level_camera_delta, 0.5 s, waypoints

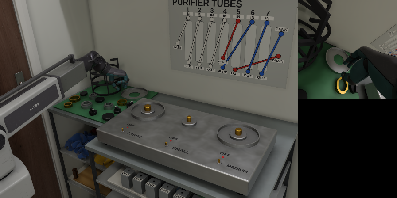R -185 620 1436, 13 99 6, 86 -14 49, 22, tips 15 29 121, 24 66 123, 6 67 123, -9 31 79, -18 32 70. Base. Camera 706, -3 44 90, 100 7 0

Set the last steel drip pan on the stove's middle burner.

R496530516501493501501t500500500i500500500m500500500r500500499l500500501 B499500500
